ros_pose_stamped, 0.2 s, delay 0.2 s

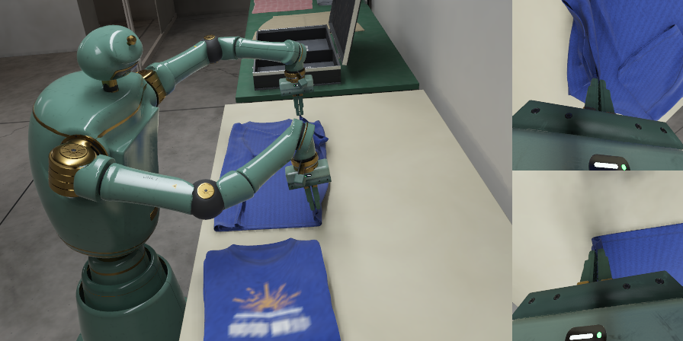R 634 -24 61, 14 1 -99, -98 -16 -14, 4. L 547 472 108, 6 1 -100, -99 -16 -6, 2. Base. Camera 752 -1190 864, -19 84 -50, 98 17 -9
right_pose: {position: {x: 0.6345, y: -0.0242, z: 0.0610}, orientation: {x: -0.760, y: 0.646, z: -0.052, w: 0.050}}
right_gripper: {position: 0.0039}
left_pose: {position: {x: 0.5467, y: 0.4721, z: 0.1084}, orientation: {x: -0.762, y: 0.647, z: -0.017, w: 0.023}}
left_gripper: {position: 0.0017}
base: {forward: 0.0000, left: 0.0000, turn_left: 0.000}

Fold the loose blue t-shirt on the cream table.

right_pose: {position: {x: 0.6312, y: -0.0246, z: 0.0604}, orientation: {x: -0.759, y: 0.646, z: -0.058, w: 0.058}}
right_gripper: {position: 0.0019}
left_pose: {position: {x: 0.5393, y: 0.4705, z: 0.1077}, orientation: {x: -0.762, y: 0.647, z: -0.022, w: 0.027}}
left_gripper: {position: 0.0015}
base: {forward: -0.0001, left: -0.0001, turn_left: 0.000}
